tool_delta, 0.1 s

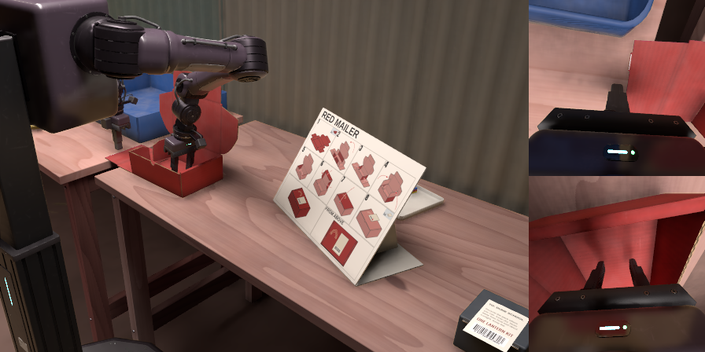R -250 688 1405, -15 98 13, -71 -1 -70, 44. L -504 705 1628, 0 100 1, 75 0 -66, 0. Base. Camera 724, 0 45 89, 100 -1 0

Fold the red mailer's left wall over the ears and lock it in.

R503501517500499492500 L500500500500500500501 B500500500
